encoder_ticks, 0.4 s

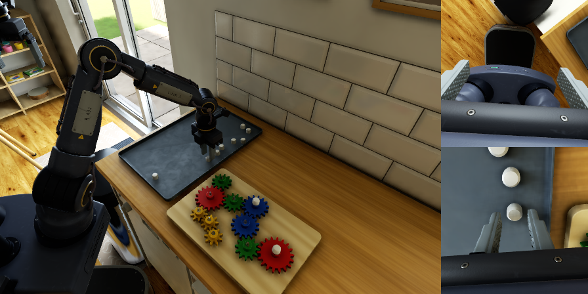R joints 6 34 -63 92 25 55 -26, 330 -557 947, 0 0 -100, -71 -71 0, 32. L joints -49 28 -3 59 -13 108 44, 378 -16 1287, 0 0 -100, 0 -100 0, 110. Torso joints 543. Base. Camera -381 -611 1627, 74 1 -67, -1 -100 -2
2112,2432,1326,3095,2327,2671,1750,32,1489,2363,2018,2721,1900,3273,2551,110,543,0,0,2048

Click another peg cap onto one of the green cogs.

2134,2448,1347,3106,2343,2643,1738,32,1489,2362,2018,2721,1900,3273,2551,110,543,0,0,2048
